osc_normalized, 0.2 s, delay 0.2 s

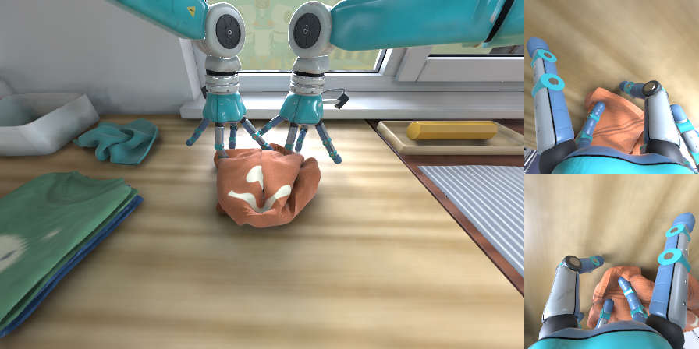R 509 -73 15, -9 5 -99, -88 47 10, 34, tips 0 -24 123, 92 0 112, 0 24 123, -96 0 108. L 512 77 14, -11 2 -99, 98 -18 -11, 33, tips 0 24 122, 93 0 111, 0 -23 123, -95 0 109. Base. Head 0 42. Camera 161 0 258, 74 0 -67, 0 -100 0

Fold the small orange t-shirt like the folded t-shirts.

[-0.006, 0.004, 0.003, 0.000, 0.000, 0.000, 1.00, 0.000, 0.087, -0.051, -0.027, 0.000, 0.023, 0.000, -0.124, -0.079, 0.018, 0.000, 0.013, -0.007, 0.004, 0.000, 0.000, 0.000, 0.000, 1.00, 0.000, -0.097, -0.058, -0.028, 0.000, 0.026, 0.000, 0.127, -0.095, 0.031, 0.000, 0.025, 0.000, 0.000, 0.000, 0.000, 0.000]
